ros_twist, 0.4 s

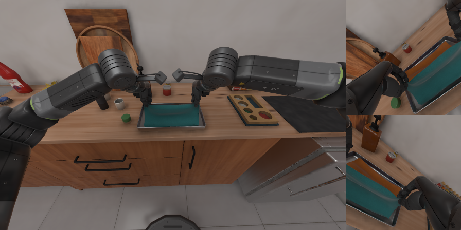R 542 -99 114, 4 0 -100, 100 1 4, 0, tips 15 39 125, 25 49 125, 8 53 126, -10 43 56, -22 42 51. L 538 111 112, 5 0 -100, -100 7 -5, 0, tips 16 -43 122, 24 -55 125, 6 -54 124, -10 -43 56, -22 -42 51. Base. Head 0 36. Camera 147 0 414, 73 0 -68, 0 -100 0

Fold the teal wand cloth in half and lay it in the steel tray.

right_twist: {linear: {x: 0.013, y: 0.000, z: -0.016}, angular: {x: 0.00, y: -0.04, z: 0.00}}
right_gripper: {position: 0.000}
right_thumb: {thumb_x: 0.000, thumb_y: 0.000, thumb_z: 0.000}
right_index: {index_x: 0.000, index_y: 0.000, index_z: 0.000}
right_middle: {middle_x: 0.000, middle_y: 0.000, middle_z: 0.000}
right_ring: {ring_x: 0.000, ring_y: 0.000, ring_z: 0.000}
right_little: {little_x: 0.000, little_y: 0.000, little_z: 0.000}
left_twist: {linear: {x: 0.016, y: 0.001, z: -0.018}, angular: {x: -0.02, y: -0.04, z: 0.00}}
left_gripper: {position: 0.000}
left_thumb: {thumb_x: 0.000, thumb_y: 0.000, thumb_z: 0.000}
left_index: {index_x: 0.000, index_y: 0.000, index_z: 0.000}
left_middle: {middle_x: 0.000, middle_y: 0.000, middle_z: 0.000}
left_ring: {ring_x: 0.000, ring_y: 0.000, ring_z: 0.000}
left_little: {little_x: 0.000, little_y: 0.000, little_z: 0.000}
cmd_vel: {linear: {x: 0.000, y: 0.000}, angular: {z: 0.000}}
head: {pan: 0.00, tilt: 0.00}
